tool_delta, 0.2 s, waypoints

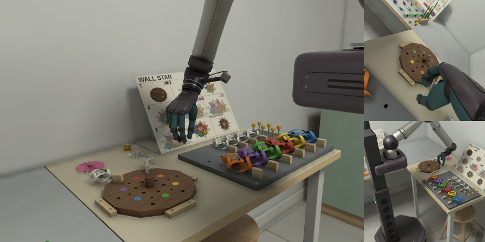R 4 251 829, 0 100 0, -58 0 -81, 24, tips 15 27 124, 24 66 125, 7 66 125, -10 40 66, -21 39 60. Base. Camera 339, -1 24 97, 100 3 0

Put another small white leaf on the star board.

R533424500500500513501t500500499i500500500m500500500r500500500l500500500 B500500500
